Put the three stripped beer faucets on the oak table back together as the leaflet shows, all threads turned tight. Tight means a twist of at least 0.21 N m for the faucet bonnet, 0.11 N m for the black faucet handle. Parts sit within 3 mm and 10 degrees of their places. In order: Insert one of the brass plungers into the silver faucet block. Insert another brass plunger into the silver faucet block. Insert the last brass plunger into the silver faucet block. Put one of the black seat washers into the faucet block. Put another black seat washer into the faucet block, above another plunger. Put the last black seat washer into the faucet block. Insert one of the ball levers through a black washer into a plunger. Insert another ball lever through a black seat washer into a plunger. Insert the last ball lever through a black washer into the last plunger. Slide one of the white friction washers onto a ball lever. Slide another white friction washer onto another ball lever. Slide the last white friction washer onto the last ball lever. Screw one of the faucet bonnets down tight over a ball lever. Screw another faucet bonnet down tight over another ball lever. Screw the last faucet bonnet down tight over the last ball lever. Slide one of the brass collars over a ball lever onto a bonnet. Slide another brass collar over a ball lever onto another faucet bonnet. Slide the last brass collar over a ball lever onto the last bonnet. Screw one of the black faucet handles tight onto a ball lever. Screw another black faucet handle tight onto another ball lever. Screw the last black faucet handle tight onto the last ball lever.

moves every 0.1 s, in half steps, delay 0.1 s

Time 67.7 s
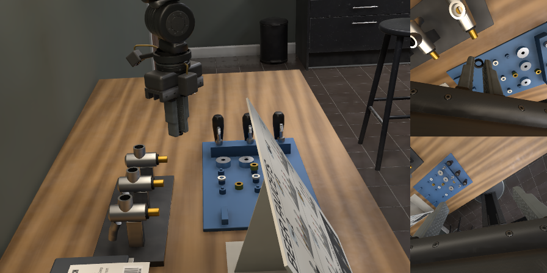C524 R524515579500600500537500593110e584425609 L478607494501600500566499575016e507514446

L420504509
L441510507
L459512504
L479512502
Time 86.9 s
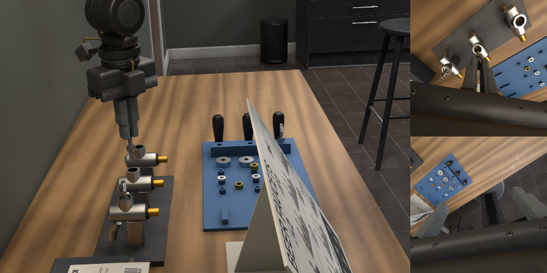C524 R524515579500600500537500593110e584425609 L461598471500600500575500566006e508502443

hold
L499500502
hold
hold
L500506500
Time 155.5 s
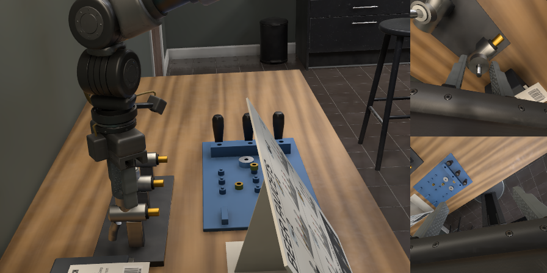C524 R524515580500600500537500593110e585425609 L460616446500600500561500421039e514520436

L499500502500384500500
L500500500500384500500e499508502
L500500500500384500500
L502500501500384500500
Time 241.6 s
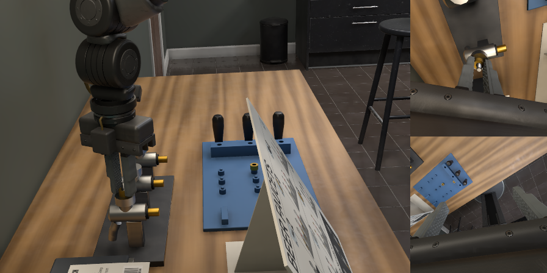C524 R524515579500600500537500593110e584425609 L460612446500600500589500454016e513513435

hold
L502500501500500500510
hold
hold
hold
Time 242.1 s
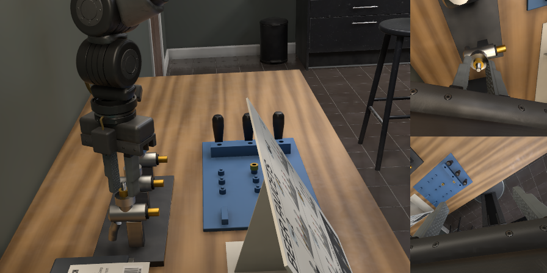C524 R524515580500600500537500593110e584425609 L460612446500600500589500454026e513513435

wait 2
L500488500
L500474500
L503462505
L511460512e507472485
L530472530
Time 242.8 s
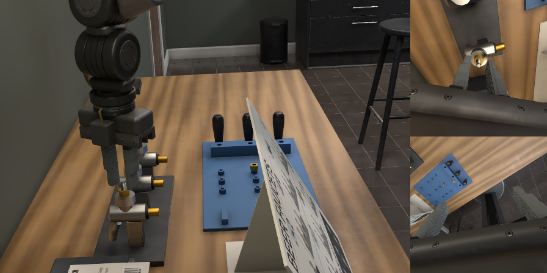C524 R524515579500600500537500593110e584425609 L461607447499600500589500454026e515509433

L547488550
L565502568
L572508577
L578516581
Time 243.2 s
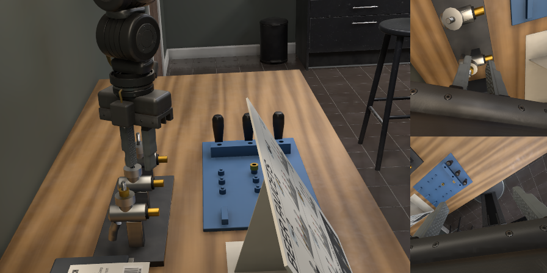C524 R524515579500600500537500593110e585426609 L471604458499600500589501454026e518509429

L577520583501498498500
L576522584e489510515
L576524584
L575526582
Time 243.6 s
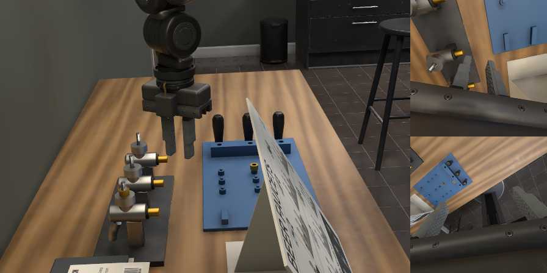C524 R524515579500600500537500593110e585425609 L485608472500600500589500455026e517510430

L576530580
L574530579
L574534579500500500505e470532558
L572538577e470538562
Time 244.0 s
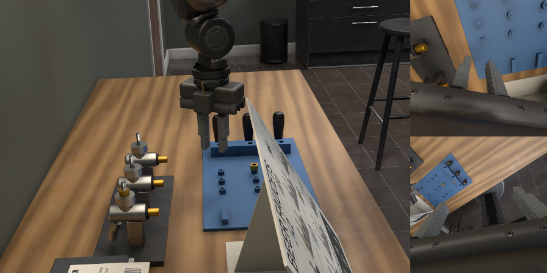C524 R524515580500600500537500593110e584425609 L500614488500600500589500455026e513516437

L566540571e474542563
L557540560e480540559
L547538550
L533534535
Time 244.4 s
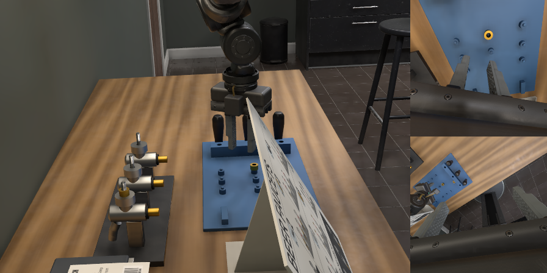C524 R524515580500600500537500593110e585425609 L513622503499600499589500455031e507524450

L522528524
L513518512
L505510506
L502504501
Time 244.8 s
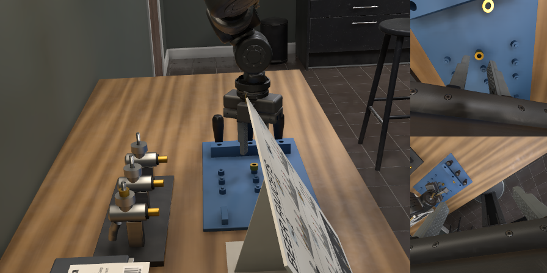C524 R524515580500600500537500593110e585425609 L518628508500600499589500455031e506529456

hold
hold
L500508500500498500500
L500516500
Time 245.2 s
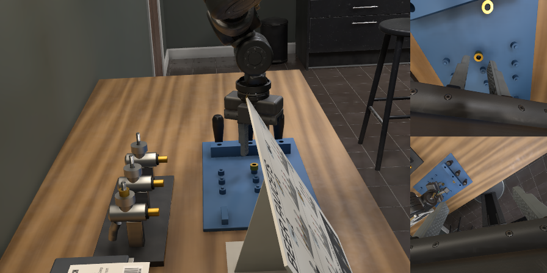C524 R524515580500600500537500593110e585425609 L518628508500600500589500455031e506529457

L502524501
L500528500
L500524500
L500516500
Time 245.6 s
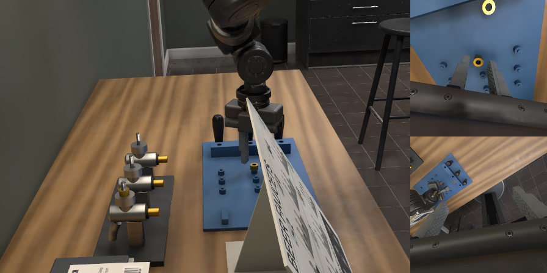C524 R524515580500600500537500593110e585425609 L518633508500600499590500455031e507532457

hold
hold
hold
L500502500500500500480
hold
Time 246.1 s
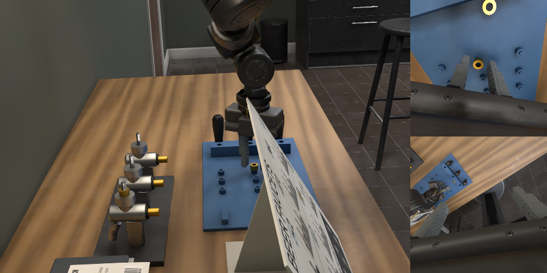C524 R524515580500600500537500593110e585425609 L518635508500600499589500455031e507534457

hold
hold
hold
hold
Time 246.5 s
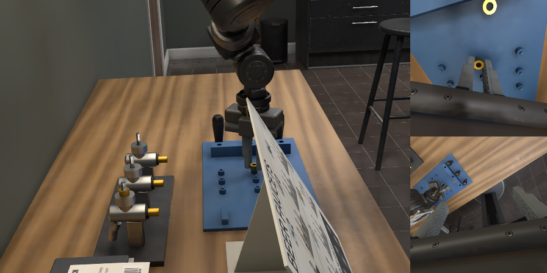C524 R524515580500600500537500593110e585425609 L518635508500600499589500455015e507534457

L500498500500500500495
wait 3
L500486500500500500492
L496470499
L480448490
L463434476
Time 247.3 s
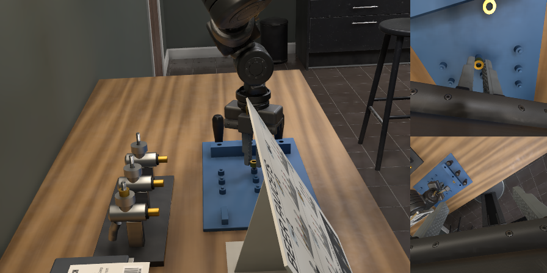C524 R524515580500600500537500593110e584425609 L518632508500600500589500455015e507532457

L445428462e500432454
L431432453
L420436448500502500500
L417442445
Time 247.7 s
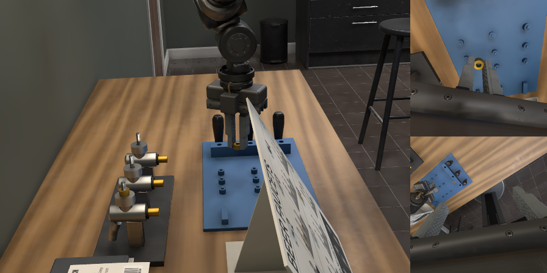C524 R524515580500600500537500593110e584425609 L508618502500600500589500455015e507520448

L413446444
L410450440
L408454440500500500500
L408460440
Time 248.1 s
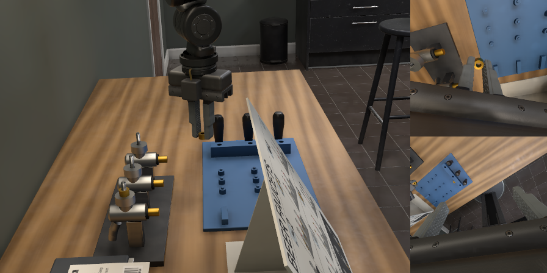C524 R524515580500600500537500593110e585425609 L490607490500600500589500454015e510512440

L408468440
L413478444e493482508
L423486451e486486517
L437494461e488494519
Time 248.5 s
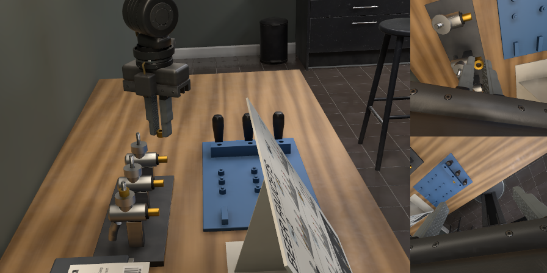C524 R524515579500600500537500593110e585426609 L472601478500600501589500454015e511507438

L454502471e488502517
L469508480e489504515
L483508488
L492506493
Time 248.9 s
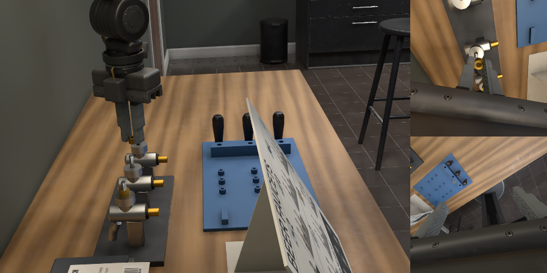C524 R524515580500600500537500593110e585425609 L461601471500600500589500454015e509507442

L499504497500502500500
hold
hold
L501508503
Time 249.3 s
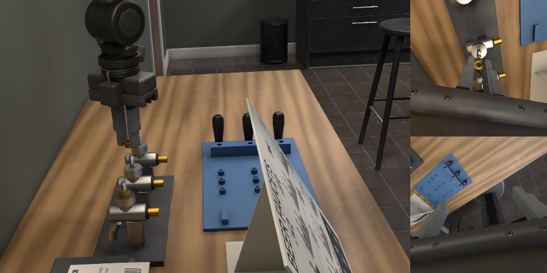C524 R524515579500600500537500593110e585425609 L460602471500600500589500454015e508507443

L501518503
L502524501
L500524500
L500530500
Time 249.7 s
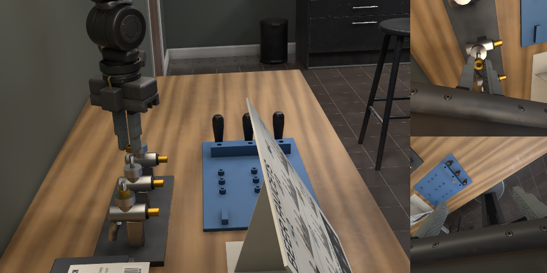C524 R524515580500600500537500593110e585425609 L460604471500600500589500454015e508509443

L502532501
L500528500
L500518500
L499508502
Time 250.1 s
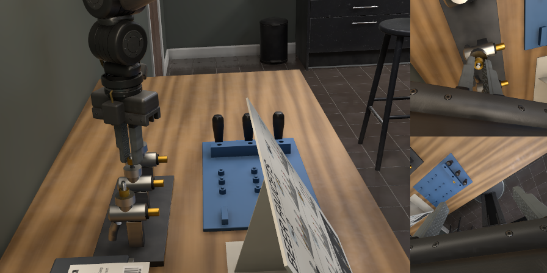C524 R524515580500600500537500593110e585425609 L461611471500600500589500454015e508512445

hold
L502500501
hold
hold
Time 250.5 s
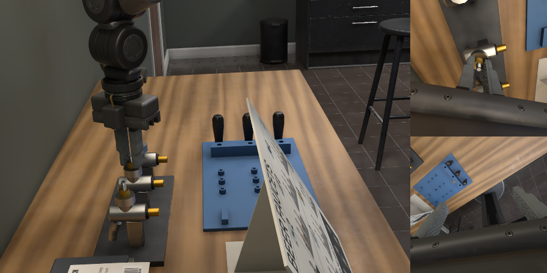C524 R524515580500600500537500593110e585425609 L460612471500600500589500454015e508513445

L500500500500500500511
hold
hold
hold
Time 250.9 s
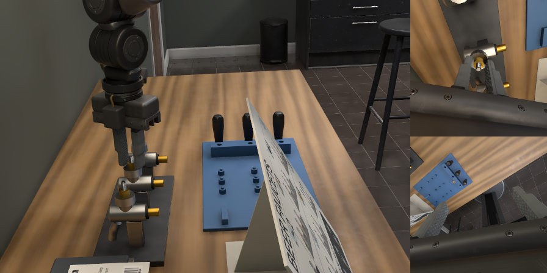C524 R524515580500600500537500593110e585425609 L461612471500600500589500454026e508513445

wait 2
L500486500
L500472500
L505456504
L513450510500498500497
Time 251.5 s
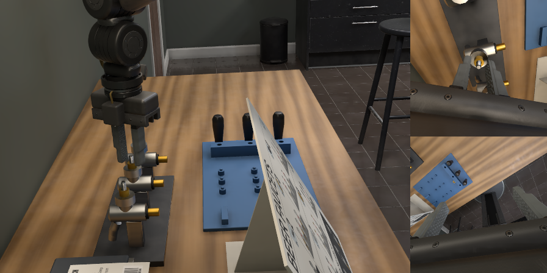C524 R524515580500600500537500593110e585425609 L460609471500600500589500454026e508512444

L535458530500494500500
L558472549500490500500
L577494564498486499500
L584506572501482498500e500502500
